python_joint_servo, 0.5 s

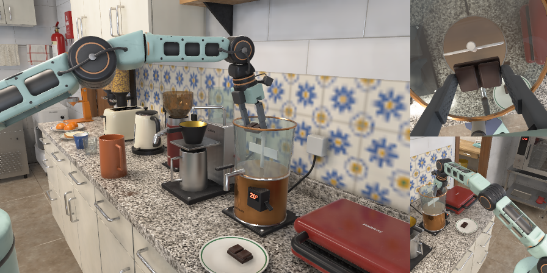R joints 52 59 -20 33 18 72 -18, 462 -684 1213, 16 -25 -95, -71 -70 7, 58. Torso joints 254. Camera -482 -681 1426, 96 15 -25, 16 -99 0
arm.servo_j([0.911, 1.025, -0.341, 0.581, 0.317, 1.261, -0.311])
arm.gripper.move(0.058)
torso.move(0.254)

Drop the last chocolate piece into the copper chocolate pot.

arm.servo_j([0.912, 1.040, -0.336, 0.586, 0.320, 1.247, -0.312])
arm.gripper.move(0.074)
